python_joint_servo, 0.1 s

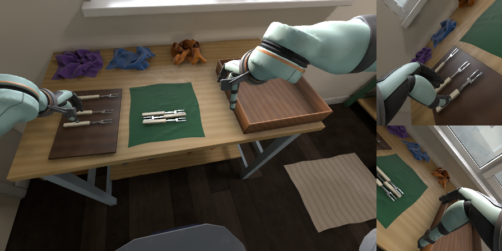R joints 111 81 -89 134 -140 83 -119, 487 -187 170, 0 0 -100, 100 0 0, 81, tips 13 -10 103, 18 89 104, 3 90 105. L joints 48 59 -29 116 71 -97 80, 556 239 65, 0 -1 -100, -100 2 0, 28, tips 13 -20 104, 18 -60 105, 3 -60 105. Torso joints 152. Base. Camera 201 -15 488, 52 -14 -84, -18 -98 5
right.servo_j([1.939, 1.415, -1.553, 2.338, -2.440, 1.453, -2.072])
right.gripper.move(0.081)
right.move_thumb(0.013, -0.010, 0.103)
right.move_index(0.018, 0.089, 0.104)
right.move_middle(0.003, 0.090, 0.105)
left.servo_j([0.845, 1.030, -0.512, 2.020, 1.247, -1.697, 1.395])
left.gripper.move(0.028)
left.move_thumb(0.013, -0.020, 0.104)
left.move_index(0.018, -0.060, 0.105)
left.move_middle(0.003, -0.060, 0.105)
torso.move(0.152)
base.move(0.000, 0.000, 0.000)

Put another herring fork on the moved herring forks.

right.servo_j([1.939, 1.414, -1.554, 2.338, -2.441, 1.454, -2.072])
left.servo_j([0.807, 1.040, -0.502, 2.006, 1.218, -1.648, 1.354])
